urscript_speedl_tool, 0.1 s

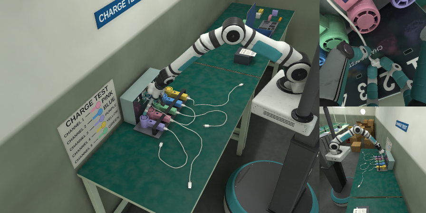R -142 1085 1332, -48 83 28, -73 -55 40, 23, tips 0 -18 147, 111 -36 131, 13 15 147, -13 16 147, -113 -37 129. Base. Camera 1218, -5 65 76, 100 7 0

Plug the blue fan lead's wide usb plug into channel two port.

speedl(in_tool([0.001, 0.004, -0.001, -0.16, 0.01, 0.01]), a=5)
rq_move(208)
set_thumb([0.000, 0.000, 0.000])
set_index([0.000, 0.000, 0.000])
set_middle([0.000, 0.000, 0.000])
set_ring([0.000, 0.000, 0.000])
set_little([0.000, 0.000, 0.000])
set_base([0.000, 0.000, 0.00])
